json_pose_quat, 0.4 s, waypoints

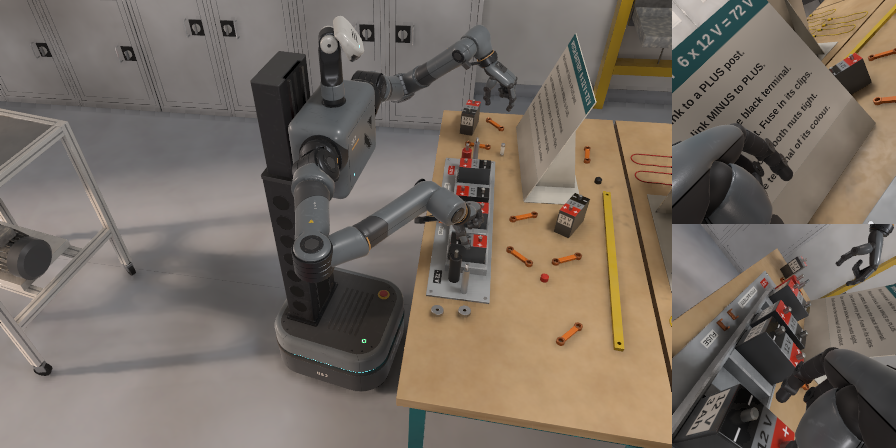R 484 -124 119, 34 5 -94, -1 100 5, 40, tips 17 7 124, 27 83 125, 6 44 70, -13 41 62. L 460 396 219, 0 0 -100, -99 14 0, 36, tips 17 -10 124, 27 -80 125, 6 -43 75, -13 -41 66. Base. Camera 624 -1269 1229, -31 66 -68, 93 37 -7
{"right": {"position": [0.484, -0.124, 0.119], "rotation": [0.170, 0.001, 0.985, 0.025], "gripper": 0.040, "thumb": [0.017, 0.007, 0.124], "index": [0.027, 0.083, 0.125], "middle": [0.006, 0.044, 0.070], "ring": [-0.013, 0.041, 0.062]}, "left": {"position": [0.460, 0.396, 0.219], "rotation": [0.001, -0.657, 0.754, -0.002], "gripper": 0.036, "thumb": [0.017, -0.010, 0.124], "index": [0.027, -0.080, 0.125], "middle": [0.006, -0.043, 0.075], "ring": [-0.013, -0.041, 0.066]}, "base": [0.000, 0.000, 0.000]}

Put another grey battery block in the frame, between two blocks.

{"right": {"position": [0.483, -0.124, 0.154], "rotation": [0.169, 0.000, 0.985, 0.025], "gripper": 0.038, "thumb": [0.017, 0.009, 0.124], "index": [0.027, 0.084, 0.125], "middle": [0.006, 0.044, 0.074], "ring": [-0.013, 0.040, 0.066]}, "left": {"position": [0.374, 0.518, 0.150], "rotation": [0.000, -0.720, 0.694, 0.002], "gripper": 0.038, "thumb": [0.017, -0.009, 0.124], "index": [0.027, -0.083, 0.125], "middle": [0.006, -0.044, 0.075], "ring": [-0.013, -0.041, 0.067]}}
